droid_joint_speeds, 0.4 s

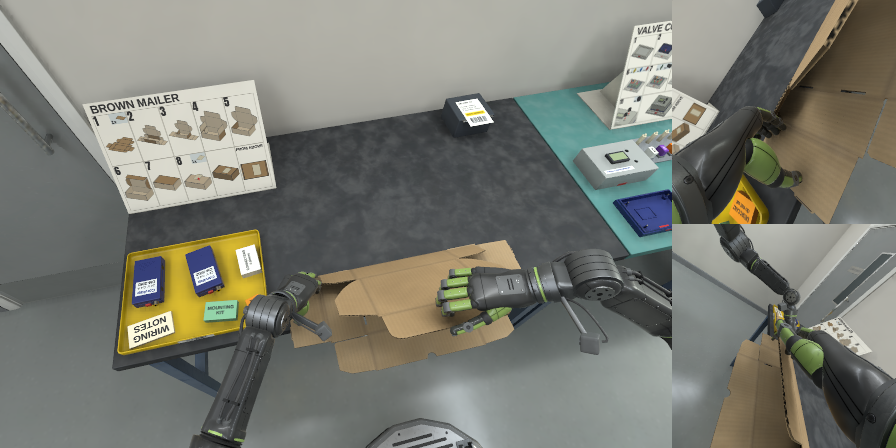R joints 40 40 -42 126 75 -63 -11, 372 -24 177, 8 32 -94, 24 91 33, 0, tips 64 96 80, 23 80 104, 5 84 111, -14 78 106, -32 69 91. L joints 35 50 -42 94 63 -55 -8, 516 257 17, 0 1 -100, -82 58 0, 71, tips 15 -5 125, 21 -90 126, 4 -91 125, -12 -93 122, -28 -93 108. Torso joints 460. Base. Camera 198 252 848, 53 -11 -84, -22 -97 -1

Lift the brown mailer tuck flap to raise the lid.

[-0.01, 0.01, 0.00, 0.01, -0.01, 0.01, 0.00, 1.00, 0.000, 0.000, 0.000, -0.003, 0.002, 0.001, 0.000, 0.000, 0.000, 0.000, 0.000, 0.000, 0.000, 0.000, 0.000, 0.00, 0.00, 0.00, 0.00, 0.00, 0.00, 0.00, 0.24, 0.000, 0.000, 0.000, 0.000, 0.000, 0.000, 0.000, 0.000, 0.000, 0.000, 0.000, 0.000, 0.000, 0.000, 0.000, 0.000, 0.000, 0.000, 0.000]
